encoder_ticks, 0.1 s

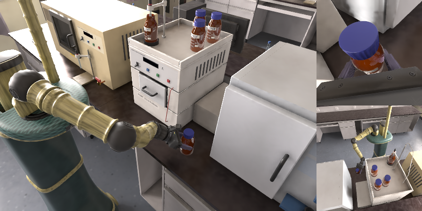R joints -7 101 50 95 2 -53 114, 504 437 68, 58 57 -58, 70 -72 0, 66. Torso joints 936. Camera 819 -251 951, -45 62 -65, 81 58 -1
1968,3198,2618,3125,2071,1446,3343,66,936

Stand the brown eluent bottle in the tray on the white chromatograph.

1970,3185,2622,3142,2082,1439,3340,56,936
